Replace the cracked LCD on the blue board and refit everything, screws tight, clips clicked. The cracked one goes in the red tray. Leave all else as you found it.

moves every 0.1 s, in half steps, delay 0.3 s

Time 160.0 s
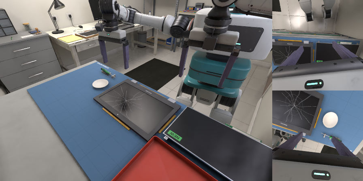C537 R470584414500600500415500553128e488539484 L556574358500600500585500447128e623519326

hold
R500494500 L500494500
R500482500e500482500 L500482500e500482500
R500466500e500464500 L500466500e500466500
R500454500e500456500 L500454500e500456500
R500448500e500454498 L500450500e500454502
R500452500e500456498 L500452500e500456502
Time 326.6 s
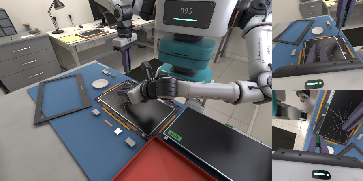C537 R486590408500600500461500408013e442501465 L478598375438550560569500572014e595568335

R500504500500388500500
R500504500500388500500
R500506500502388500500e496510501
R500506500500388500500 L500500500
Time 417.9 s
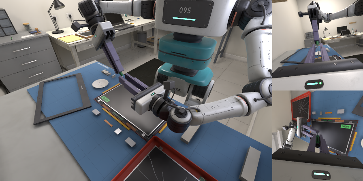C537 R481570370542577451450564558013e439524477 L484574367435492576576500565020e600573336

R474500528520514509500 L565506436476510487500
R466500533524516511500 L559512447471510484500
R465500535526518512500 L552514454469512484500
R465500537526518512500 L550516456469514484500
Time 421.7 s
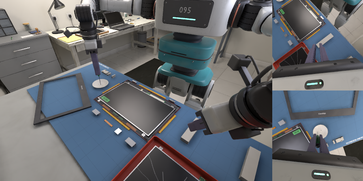C537 R448588403500600500479500598013e439519477 L539585314486587548596500527016e613534320

hold
hold
hold
hold
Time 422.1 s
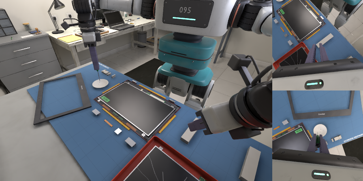C537 R448582403500600500479500598013e439517477 L539585314486587548596500527016e613534320

hold
R500502500
hold
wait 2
R517496477500510500500
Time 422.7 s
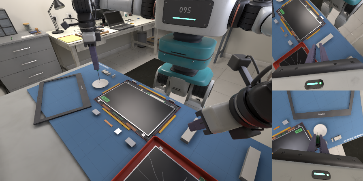C537 R448582403500600500479500598013e439517477 L539585315486587548596500527016e613534320

R534494453500520500500e500480445
R547494431500524500500
R553496420498524500500
R555500417498522500500
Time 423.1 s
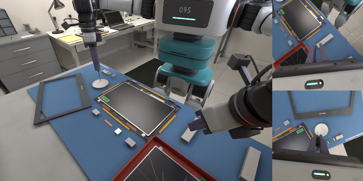C537 R452582398500600501486499599013e439515472 L539585315486587548596500527016e613534320

R557500417498522500500
R557500417500524500500
R557500417500524500500
R557500417498524498500e536488416
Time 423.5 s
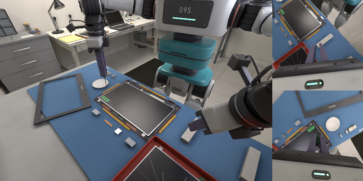C537 R464581380500600501503499600013e442513452 L539585315486587548596500527016e613534320

R557500417496524501500e543490417
R555498417498522500500
R557500417498522500500
R557500417498524500500
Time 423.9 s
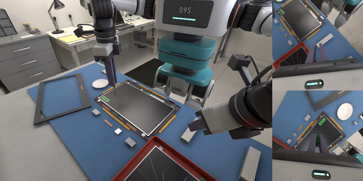C537 R476581362500600501522499598013e450511432 L539585315486587548596500527016e613534320

R557500417498524500500
R557500417498522500500
R554500415498522500500
R553502418498524500500
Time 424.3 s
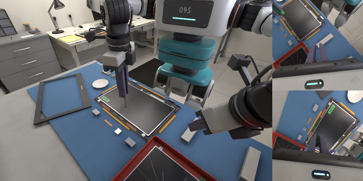C537 R489581344500600501539499592013e464512414 L539585315486587548596500527016e613534320

R548508426498524500500
R530520453498520502500
R510530482498518502500
R497524496496512501500
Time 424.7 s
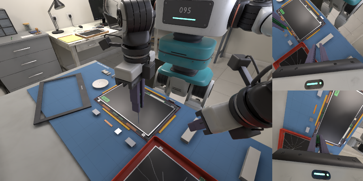C537 R501582327501600501555499584013e485515400 L539585314486587548596500527016e613534320

R498514498498506500500
hold
hold
R498500502500502500500
